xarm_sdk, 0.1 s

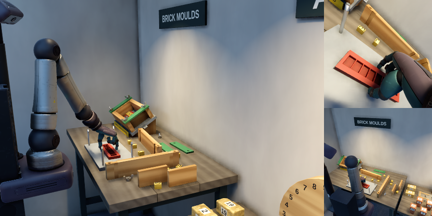R 381 184 36, 2 -1 -100, 100 -6 2, 39, tips 15 10 124, 15 83 126, 6 45 62, -10 42 56, -22 42 51. Base. Camera -68 -1269 575, 45 87 -22, 89 -46 -2
arm.set_servo_cartesian([380.7, 184.4, 35.7, 178.7, 0.4, 86.7])
arm.set_gripper_position(345)
arm.move_thumb(15.4, 10.4, 124.1)
arm.move_index(15.3, 83.4, 125.8)
arm.move_middle(6.5, 45.3, 62.5)
arm.move_ring(-9.9, 42.1, 56.2)
arm.move_little(-21.7, 42.1, 51.2)
base.move(0.0, 0.0, 0.0)

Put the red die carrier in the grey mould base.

arm.set_servo_cartesian([390.4, 179.0, 60.3, 178.7, 0.5, 80.7])
arm.set_gripper_position(414)
arm.move_thumb(15.4, 4.5, 124.1)
arm.move_index(15.2, 88.9, 125.0)
arm.move_middle(6.5, 44.4, 68.3)
arm.move_ring(-9.9, 40.0, 60.9)
arm.move_little(-21.3, 40.5, 55.3)
